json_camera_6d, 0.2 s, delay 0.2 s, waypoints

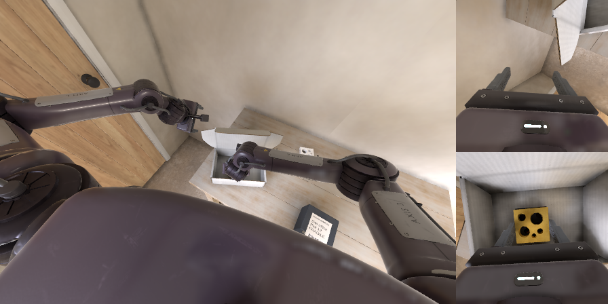R 37 81 733, 3 10 99, 100 6 -4, 69. L -133 -144 669, 20 -9 98, -25 96 14, 90. Base. Camera 1500, 0 -51 -86
{"right": {"position": [0.037, 0.081, 0.733], "rotation": [0.060, -0.994, 0.094, 0.998, 0.057, -0.036], "gripper": 0.069}, "left": {"position": [-0.133, -0.144, 0.669], "rotation": [0.947, 0.275, -0.165, -0.253, 0.957, 0.143], "gripper": 0.090}, "base": [0.000, 0.000, 0.000]}

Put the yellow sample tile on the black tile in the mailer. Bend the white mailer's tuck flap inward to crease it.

{"right": {"position": [0.038, 0.083, 0.735], "rotation": [0.053, -0.994, 0.096, 0.998, 0.049, -0.043], "gripper": 0.060}, "left": {"position": [-0.134, -0.143, 0.674], "rotation": [0.947, 0.275, -0.164, -0.253, 0.957, 0.139], "gripper": 0.090}, "base": [0.000, 0.000, -0.001]}
